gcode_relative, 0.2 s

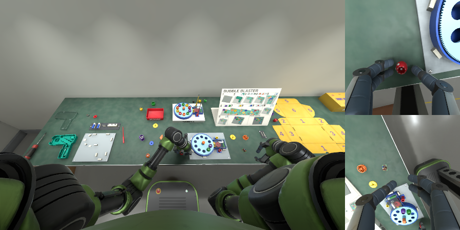R 296 -482 914, 0 0 -100, -94 34 0, 24, tips 0 -21 145, 12 20 146, -12 20 146. L 353 -65 781, 1 3 -100, -33 -94 -3, 37, tips 0 28 146, 12 -27 147, -12 -27 147. Base. Head 0 54. Camera 105 -1 1565, 58 0 -81, 0 -100 0

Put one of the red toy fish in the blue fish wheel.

T1 G91 G1 X0.0 Y0.0 Z0.0 A0.0 B0.0 C0.0 S23.8
T2 G91 G1 X0.0 Y0.1 Z-1.0 A0.0 B0.0 C0.0 S37.3
